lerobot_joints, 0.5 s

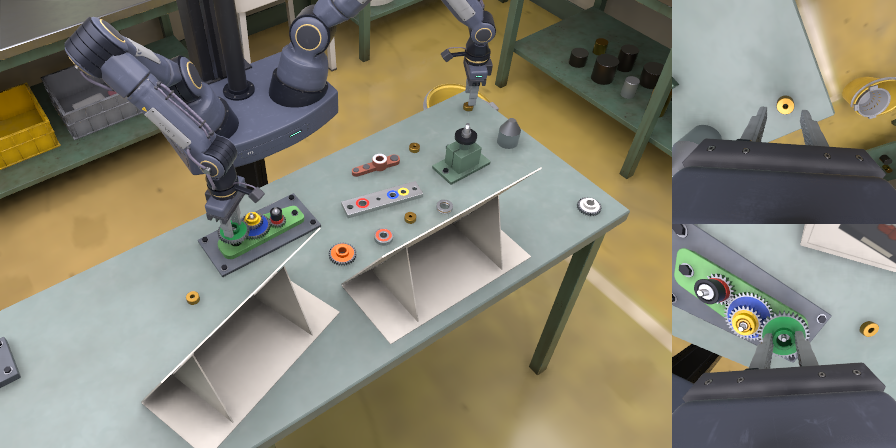R joints 25 30 25 119 -51 44 1, 388 -237 934, 0 0 -100, 60 -80 0, 31. L joints 44 31 -17 93 -3 40 2, 299 580 901, 0 0 -100, -85 53 0, 48. Torso joints 581. Base. Camera 1388 -551 2091, -56 34 -75, 54 84 -3
{"right_j1.pos": 25.0, "right_j2.pos": 30.2, "right_j3.pos": 25.2, "right_j4.pos": 119.2, "right_j5.pos": -50.5, "right_j6.pos": 44.3, "right_j7.pos": 0.9, "right_grip.pos": 28, "left_j1.pos": 43.9, "left_j2.pos": 30.7, "left_j3.pos": -17.4, "left_j4.pos": 93.4, "left_j5.pos": -2.6, "left_j6.pos": 40.0, "left_j7.pos": 2.1, "left_grip.pos": 44, "t1.pos": 581.0, "forward.pos": 0.0, "left.pos": 0.0, "turn_left.pos": 0.0}

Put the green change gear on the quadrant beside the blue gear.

{"right_j1.pos": 24.6, "right_j2.pos": 31.7, "right_j3.pos": 24.0, "right_j4.pos": 119.2, "right_j5.pos": -52.1, "right_j6.pos": 43.0, "right_j7.pos": 2.1, "right_grip.pos": 0, "left_j1.pos": 43.9, "left_j2.pos": 30.7, "left_j3.pos": -17.4, "left_j4.pos": 93.4, "left_j5.pos": -2.6, "left_j6.pos": 40.0, "left_j7.pos": 2.1, "left_grip.pos": 44, "t1.pos": 581.0, "forward.pos": 0.0, "left.pos": -0.2, "turn_left.pos": 0.0}
